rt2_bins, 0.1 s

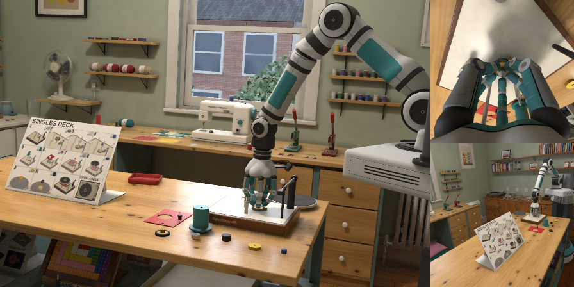R 533 140 70, 0 0 -100, -18 98 0, 23, tips 0 -19 147, 19 -6 147, 11 16 147, -12 16 147, -19 -6 146. Base. Camera -570 1277 538, 75 -63 -17, -64 -77 5

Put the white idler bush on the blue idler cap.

0 128 128 128 128 128 128 232 128 129 128 127 128 128 127 127 128 129 126 128 130 128 128 128 128 128
